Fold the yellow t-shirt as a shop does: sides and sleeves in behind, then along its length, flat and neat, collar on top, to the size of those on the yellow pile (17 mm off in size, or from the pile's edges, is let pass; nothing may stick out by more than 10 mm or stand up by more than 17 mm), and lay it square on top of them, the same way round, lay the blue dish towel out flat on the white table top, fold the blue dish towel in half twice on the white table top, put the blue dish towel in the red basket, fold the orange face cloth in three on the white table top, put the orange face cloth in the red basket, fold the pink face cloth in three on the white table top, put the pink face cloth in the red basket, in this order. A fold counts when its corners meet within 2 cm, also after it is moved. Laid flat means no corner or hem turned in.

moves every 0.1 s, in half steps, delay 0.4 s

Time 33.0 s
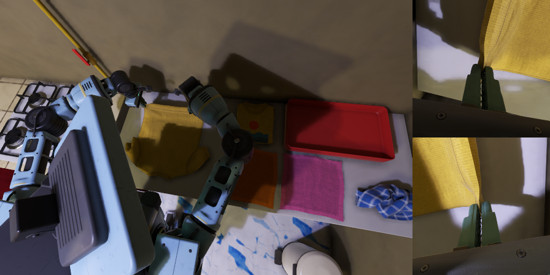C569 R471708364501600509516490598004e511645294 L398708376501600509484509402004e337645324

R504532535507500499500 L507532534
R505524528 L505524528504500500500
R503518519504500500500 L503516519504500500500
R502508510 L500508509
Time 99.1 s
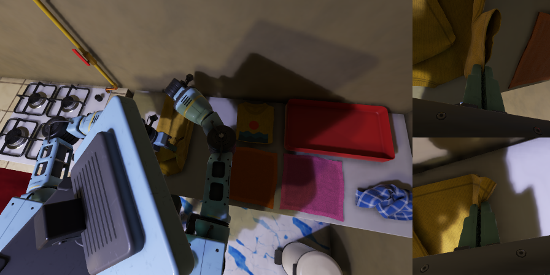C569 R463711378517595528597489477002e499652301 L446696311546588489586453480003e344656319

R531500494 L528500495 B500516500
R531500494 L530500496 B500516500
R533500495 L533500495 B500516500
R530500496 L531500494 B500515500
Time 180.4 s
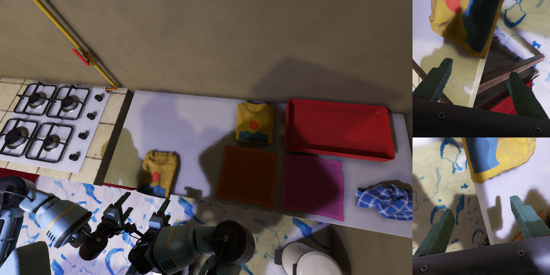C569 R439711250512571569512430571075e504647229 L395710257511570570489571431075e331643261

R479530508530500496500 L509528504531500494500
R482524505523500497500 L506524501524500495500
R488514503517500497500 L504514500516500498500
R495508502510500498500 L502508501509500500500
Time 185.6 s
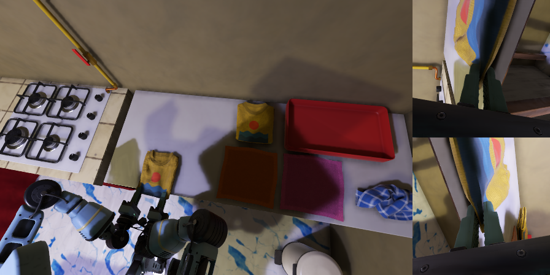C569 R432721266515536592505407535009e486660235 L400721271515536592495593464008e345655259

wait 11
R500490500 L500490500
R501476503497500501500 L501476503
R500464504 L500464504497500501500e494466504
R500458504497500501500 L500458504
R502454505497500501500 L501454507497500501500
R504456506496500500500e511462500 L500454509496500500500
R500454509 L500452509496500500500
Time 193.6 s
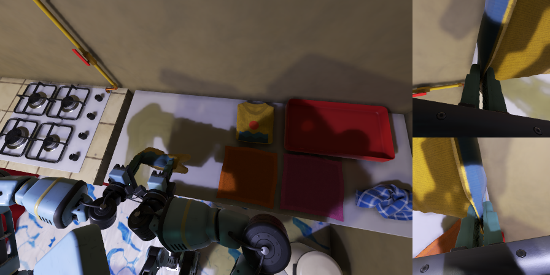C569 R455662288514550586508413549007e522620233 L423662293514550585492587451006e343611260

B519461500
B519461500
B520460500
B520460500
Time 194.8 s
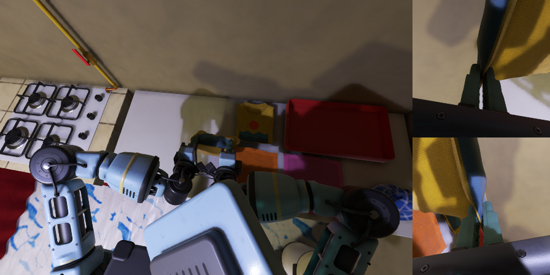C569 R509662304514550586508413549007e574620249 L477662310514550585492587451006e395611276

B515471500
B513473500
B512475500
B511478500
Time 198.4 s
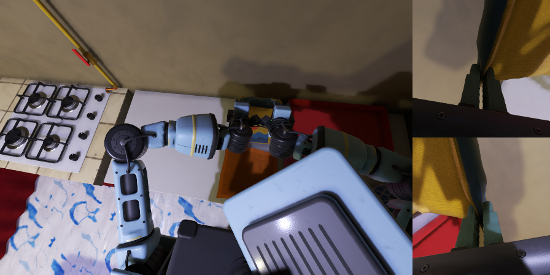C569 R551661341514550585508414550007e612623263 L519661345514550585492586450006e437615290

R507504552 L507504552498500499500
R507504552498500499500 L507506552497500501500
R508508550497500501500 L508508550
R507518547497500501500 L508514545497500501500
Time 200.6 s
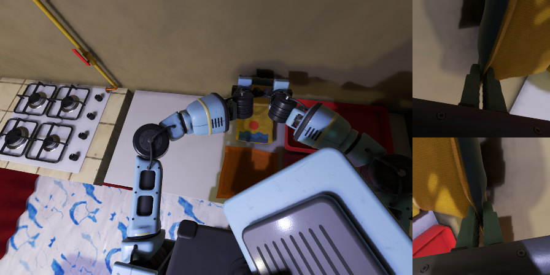C569 R556669370514554583509416554007e601631269 L524669374513554583492584447006e449626294

R497522477502500501500 L497522477
R498522475 L495520476
R495522476 L495520476502500501500
R495520476 L495522476
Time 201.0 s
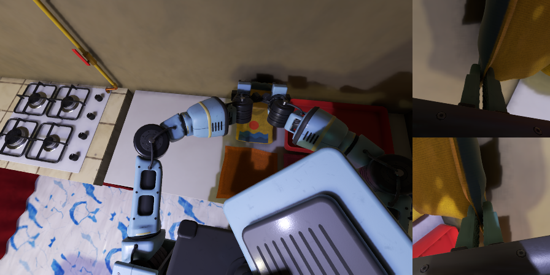C569 R555674367514554583508416554007e602633269 L523674372513554583492584447006e449627294

R497520477500500500500 L495522476
R497520477 L497520477
R495522476502500501500 L498522475501500498500
R495522476503500499500 L495522476503500499500
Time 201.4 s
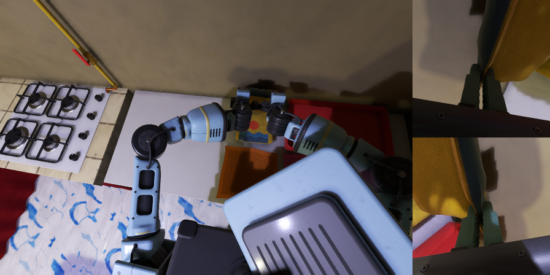C569 R555678363513554583509416553007e605635268 L523678367513554583492584447006e446628294

R495522476 L495522476
R497522477e503504499 L497522477
R497522477 L497522477
R496520479500500500500 L496522479
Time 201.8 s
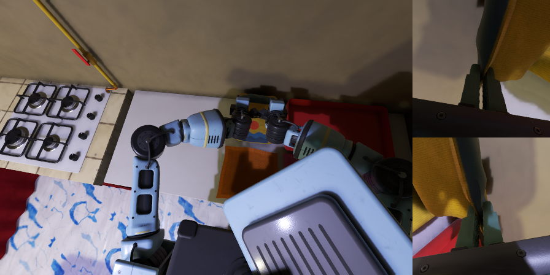C569 R554683357513553584509415552007e607637267 L522683362513553584492585448006e445630294

R497518481 L497518483502500501500
R499512488 L499512488
R498506495 L499506493
hold
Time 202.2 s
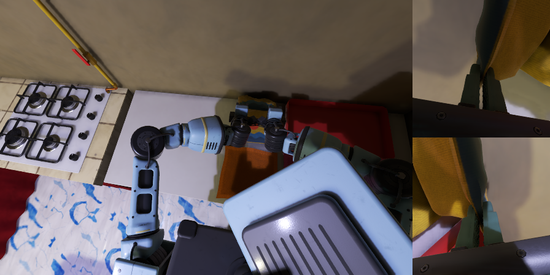C569 R553688352514552584508415551007e608639267 L521688356513552584492585448006e443633295

hold
R500500500502500501500
hold
R503500499500500500500
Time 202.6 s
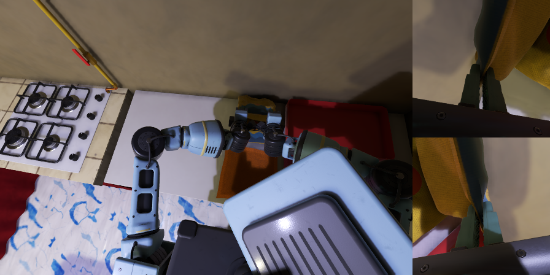C569 R552691349514552584508415551007e609640267 L521691354513551585492586449006e443634295

R501500498
R498504495 L500504496e498494499
R497508488 L499508488e498494499
R497512481 L497510481
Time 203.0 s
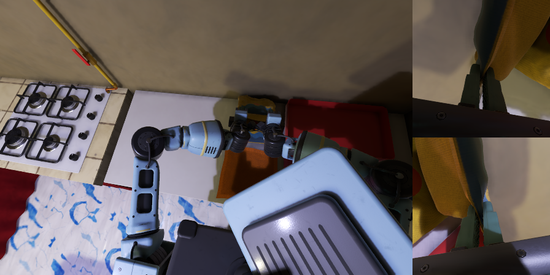C569 R552691349513551585508414551007e609641267 L521691354513551585492586449006e443634295

R497512477502500501500 L495512476502500501500
R496516474 L496518474503500499500
R496516474501500498500 L496518474
R497516477501500498500 L495516476
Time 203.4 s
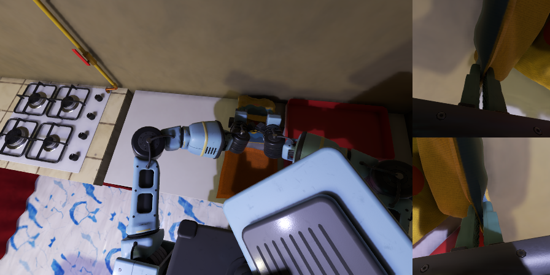C569 R552692348514551585508414551007e609641267 L520692353513551585492586449006e443634295

R497518477e500506500 L495516476
R495520476502500501500e500508500 L497520477502500501500
R495520478 L496522479
R496522479 L496522479
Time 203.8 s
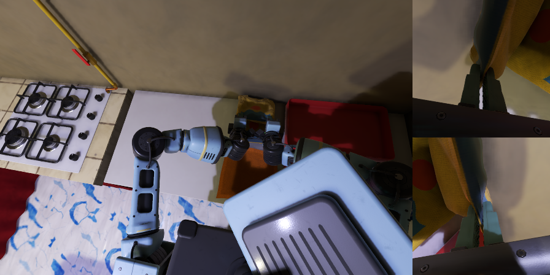C569 R551695343514551585508414550007e610643266 L520695347514550585492586450006e442636295

R497522481 L497522481503500499500
R497524481503500499500 L497524481
R497524481 L497524481e506510501
R497524483 L498524484
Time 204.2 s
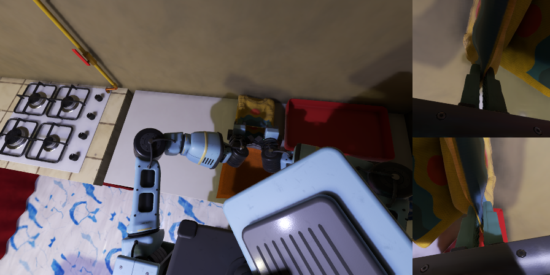C569 R551698338514550586508413549007e611646266 L519698343513550586492587451006e442639295

R498526484 L498524486502500501500
R498528486502500501500 L498526486
R497524488 L498526486503500499500
R498520490e493510501 L498522490
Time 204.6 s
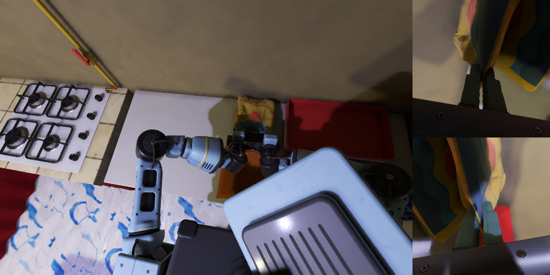C569 R550704334514548586507412548007e611649266 L518704338514548586492587452006e443642295

R501514494e493506501 L499516493
R501508498e497502501
R501504498500500500500
hold
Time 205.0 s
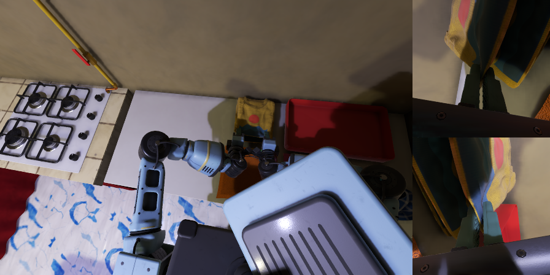C569 R549710331514548587508412547007e610653265 L518709335514547587493588453006e444646295

hold
hold
hold
hold
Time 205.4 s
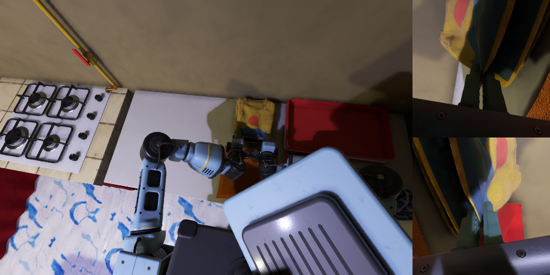C569 R549712330514547587508412547007e609654266 L517712334514547587493588454006e444647295

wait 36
R503500499 L501500498
R503500499501500498500 L503502497
R505500498 L507502494499500497500
R506502496499498497500 L507502494499498497500
R509502495499498497500 L506502492499498497500
R508502497499498497500 L506502492
R508502497 L508500493499500497500
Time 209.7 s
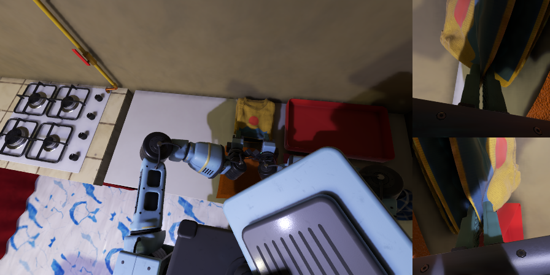C569 R550711329514547587507412546007e610654265 L518712334514547587493588454006e444647295

R506500496499500497500 L507500494499498497500
R506500496 L504500495501498498500
L504500495
R503502499501498498500
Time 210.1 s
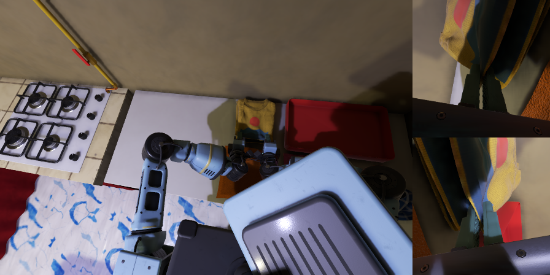C569 R551712329514547587505412547007e611654265 L519712332514547587495588453006e445648295

hold
hold
hold
hold
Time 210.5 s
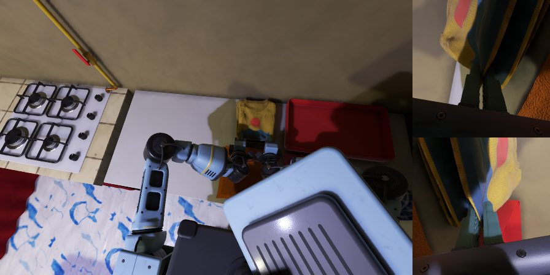C569 R552712328514547587504412547007e612653264 L520712331514547587497588453006e446649295

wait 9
R500496500500500500517 L499498502498500499518
R499494502 L501496503
hold
L500498500
hold
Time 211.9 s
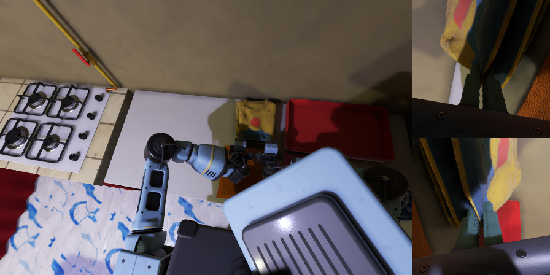C569 R552712328514547587503412547007e612653264 L520712331514547587497588453006e447649295

hold
hold
hold
hold
hold
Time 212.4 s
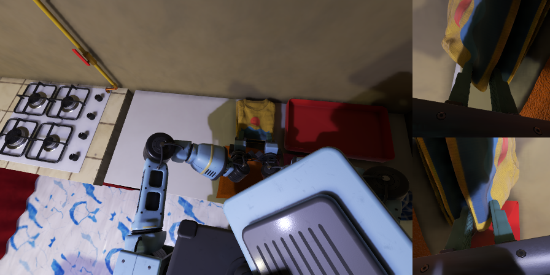C569 R552711328514547587503412547024e612653264 L520711332514547587497588453024e446649295

hold
R500498489 L500500489
R499498478 L498498479e504496500
R497498468 L495498467e504496500
R496494461497500501500 L493494462
R498488460490502502500 L491490461493500501500
R503480464486502502500e513478495 L486482467486500502500
R513478477481500503500e522468490 L479476484480500504500
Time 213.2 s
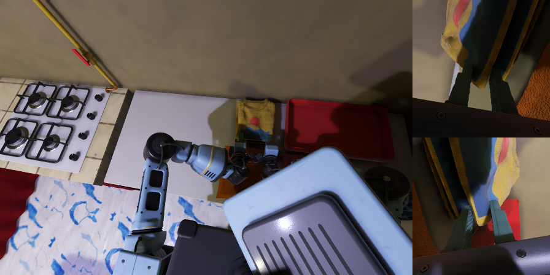C569 R552711325514547587503412547024e613653264 L520711329514547587497588453024e446649295

R520476489477500503500e528460486 L474476499476500505500
R523476497474500504500 L472476509476500505500
R524478504476500505500 L471478515476500505500
R527480508476502505500 L469480519476500505500
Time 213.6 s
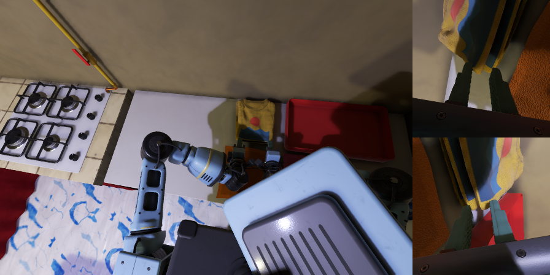C569 R552708317513553583504416553024e615651263 L517708321513553583496584447024e445647295

R529480509477500503500 L470480522476500505500
R528482511477500503500 L470480522476500505500
R528482511477500503500 L471482520477500503500
R528482511477500503500 L470480522477500503500e472474489
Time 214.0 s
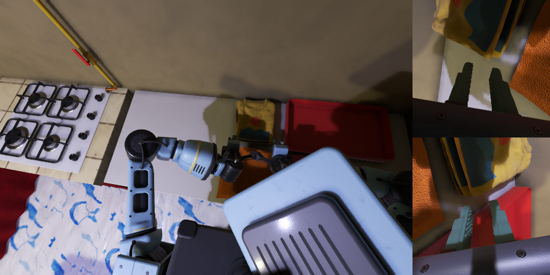C569 R557704316512566574507425566024e621643259 L512704323512566574493575434024e435639294

R526482510477500503500 L471482520477500503500e478472490
R521486507481500503500 L477484516481500503500e484482493
R515490505488500503500 L482490510488500501500
L491496505
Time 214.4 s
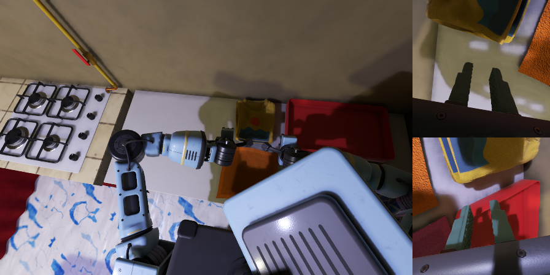C569 R563699319510580560509440579024e625637256 L505699328509580560491560421024e427634292

R502498501 L499498502497500501500
L500500500
hold
hold
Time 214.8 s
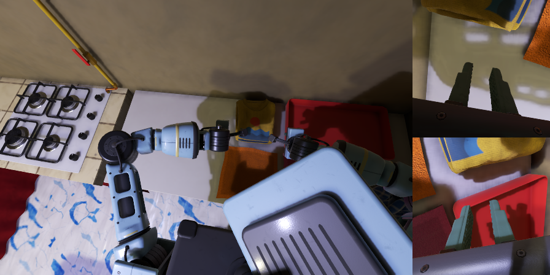C569 R567696320507587550510450586024e627634254 L501696331508586550490550414024e423630291

hold
R499500517493502501540 L508500517496500500540
R496498538486502502540 L515498535488500503540
R495498559479502502540 L522498554480502504540
R495500570474502504540 L528498565476502505540
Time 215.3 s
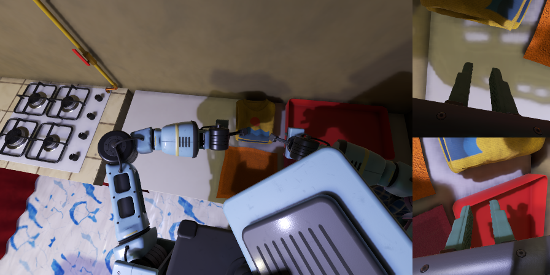C569 R567696320508586550510450586024e627634254 L500696331508587549490550414024e423629291

R491498573473504506540e435498543 L530496569473502506540
R493496569476504505537 L528496565473504506540
R494494557480502504500 L523496552479502504527
R497498540486502502500 L516496538486500502500
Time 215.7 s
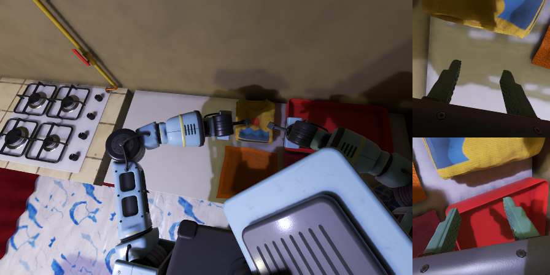C569 R566696329507592539512460591066e622634258 L504696339506592539488540409061e428630292

R498498523493502501500 L508498521
hold
hold
hold
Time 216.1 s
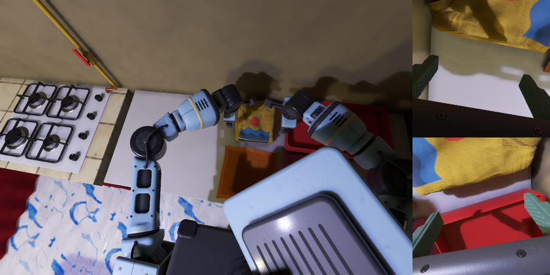C569 R565695343503597522515478596110e608635267 L510695351504598522485522404110e444634295

hold
R503502508504500500460 L500502511504502500460
R505504518510500498460 L499506522509502500460
R507508527512500497460 L499510532512500497460e504504502
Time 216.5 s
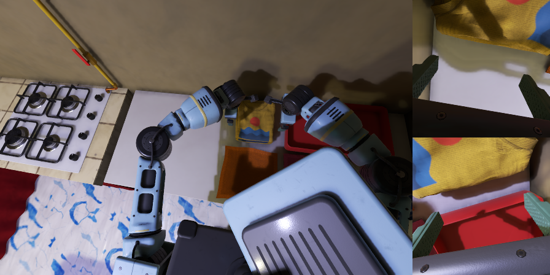C569 R565695344503598520516479597110e604636269 L510695353503598520485521403110e448635295

R507510534514500498460 L499512541515500496460e504502500
R506512536516500498460 L497514545517500497460
R508512536519500497460 L498516543518500499460
R507518534517500497460 L500520539516500498460
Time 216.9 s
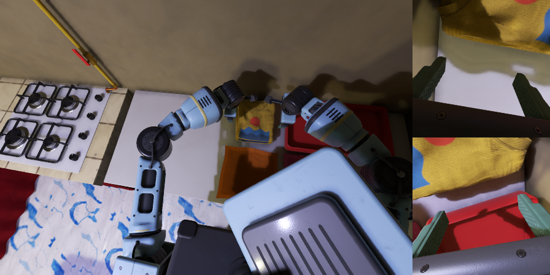C569 R565695347504597525515475596087e604636269 L510696356504597525484525404084e448635295

R506522531514500498463 L501522536514500498466
R505528528512498499500 L499530530512500497500
R505532524509500500500 L499534526510500498500
R503536517507500499500 L500536520507500499500
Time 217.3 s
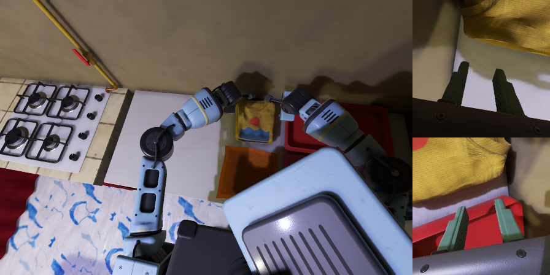C569 R567697354506594535515465592037e603638269 L510698364505594535485535408034e450637295

R502538514507500499500 L502538514506500501500
R501542512 L504540511504500500500
R502540510e488518503 L502538510
R501532507502500501500 L501530507
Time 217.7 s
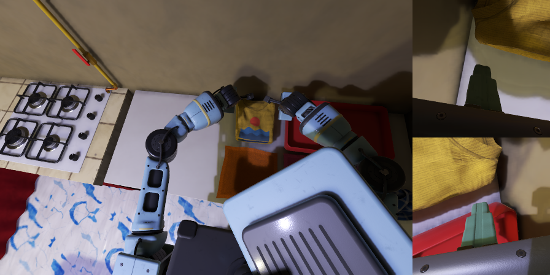C569 R568704360507590543514456589000e601642270 L510706372507590543486544411000e451642295

R499520506 L500522504503500499500
R501508503
hold
hold
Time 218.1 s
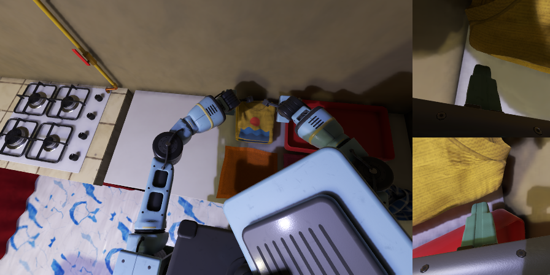C569 R569713363507589545514454588000e599647271 L510714374507589546486546412000e454647295

hold
R497500501 L503500499
R495500502 L507500499
R491502500 L512500499
R491502500 L513502499
R491500500 L514500498
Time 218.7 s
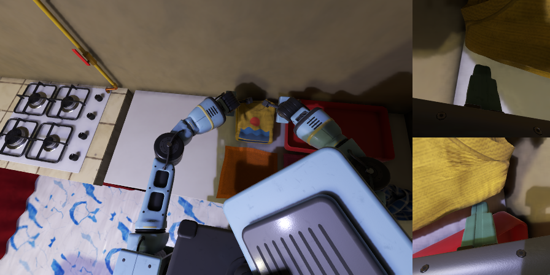C569 R569715363507588546514453587000e598649271 L511716375508588547486547413000e455649295

R490498502 L514500498
R490500502 L514498498e518492499
R490500502 L514500498e518494499
R491500500 L514498498
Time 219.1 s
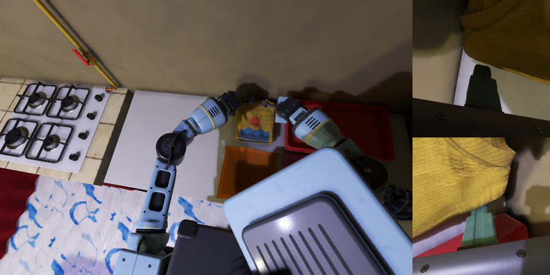C569 R568715363507588546514453587000e597649271 L512716374508588547486547413000e457650295

R491500500 L515504496
R493498501 L512500499
R495500502 L507500499
L504500500
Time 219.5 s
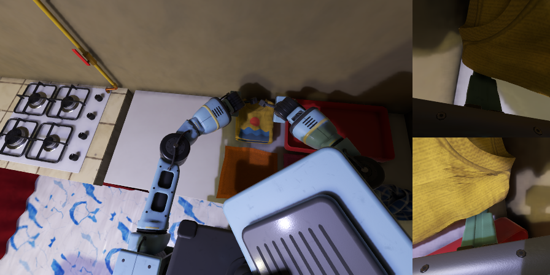C569 R566715364507588546514453587000e595649272 L515716374508588547486547413000e460649294

hold
hold
hold
hold
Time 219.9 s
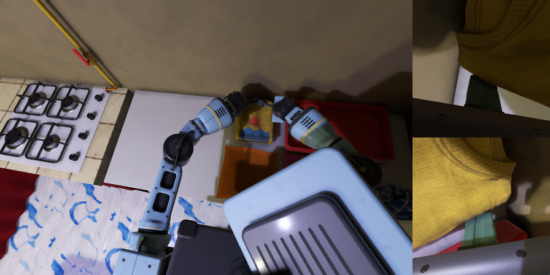C569 R564715364507588546514453587000e594649272 L518716373508588547486547413000e462649294

hold
R510498498 L488498501
R518492495 L475492502
R519478491496500500500 L470478498496500500500
R516466485493500501500 L474466490490500502500
R508458482491500500500 L483456484490500502500
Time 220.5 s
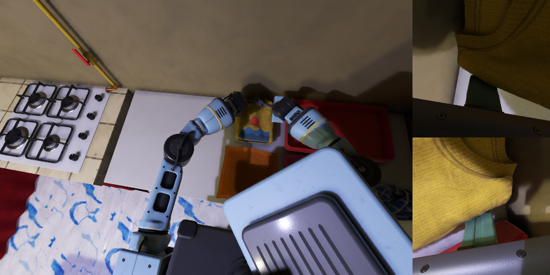C569 R564715364507588546514453587000e594649272 L518716373508588547486547413000e462649294

R505456480488500501500 L492454479488500501500
R497458477486500502500 L494454475486500502500
R496460474486500502500e505468498 L495456472486500502500
R495464467486500502500 L497460463486500502500
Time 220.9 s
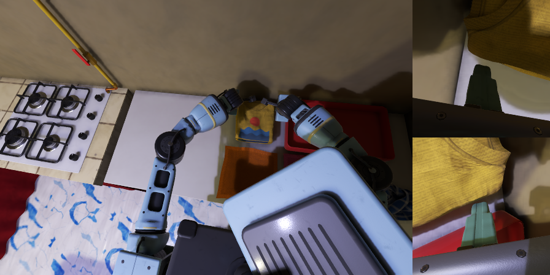C569 R567709362507590543514456589000e598647271 L513710372507590543486544411000e457646295

R496468461484500502500 L496466456486500502500e484472502
R494476455484500502500 L496476450483500503500e484470497
R492482455484500502500 L494484449483498503500e484478497
R494486464488500501500 L497486459487498501500
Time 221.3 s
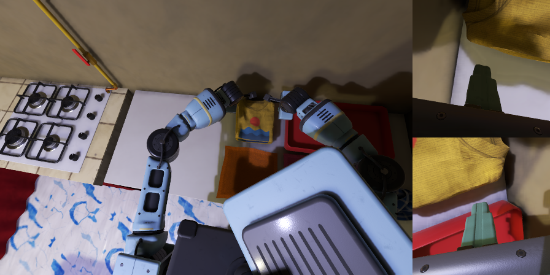C569 R567700356505594534515465593000e600641271 L511701366506594534485535407000e453640295

R494494473491500500500 L498494471491500500500
R498498486 L500498485
R500498496497500501500
R500500500
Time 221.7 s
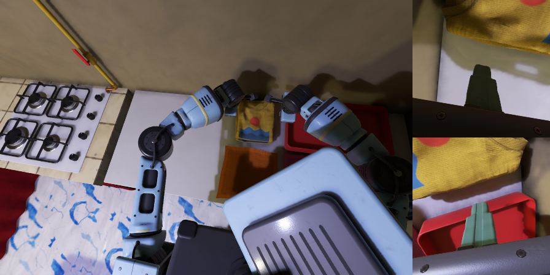C569 R566696348504597525515475596000e603636269 L511696357504597525485525404000e449635295

hold
hold
hold
L500504511502500496500
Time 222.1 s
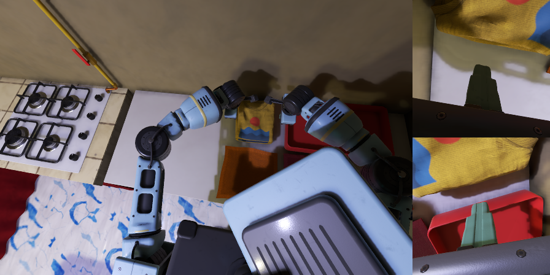C569 R565695344504598521515479597000e604635269 L510695353503598521485521403000e448634295

L498510523504500491500
L496516533509498484500
L497518540512498479500
L497520545512498479500
L497524545512498479500
